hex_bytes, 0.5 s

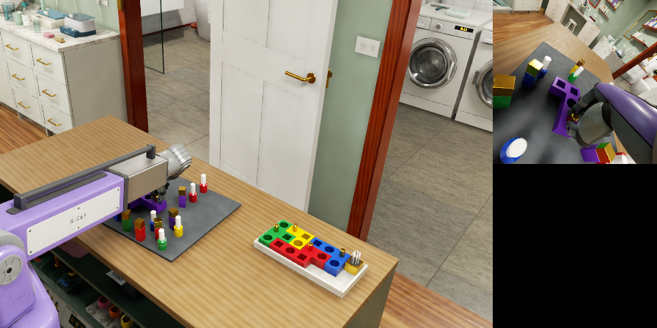R -245 915 1274, 0 100 0, -62 0 78, 8, tips 15 36 120, 24 60 122, 6 58 122, -8 30 73, -17 31 64. Base. Camera 982, 3 52 86, 100 -5 0

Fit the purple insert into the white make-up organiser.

8038094D1800800800FF880D8597D57F97D17F47F87CD7F78037EB7BB7FD7FF7C4800800800
